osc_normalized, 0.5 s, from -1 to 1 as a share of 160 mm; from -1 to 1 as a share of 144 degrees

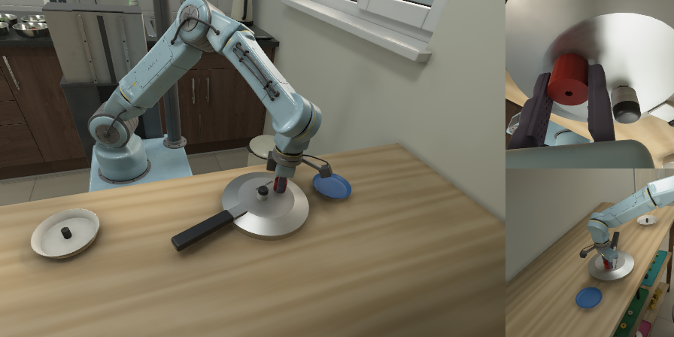R 452 376 54, 0 0 -100, 90 -44 0, 32. Camera 880 90 509, -70 34 -63, 35 93 10

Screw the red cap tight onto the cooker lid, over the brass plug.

[-0.070, -0.049, 0.011, 0.001, -0.004, -0.356, 0.98]
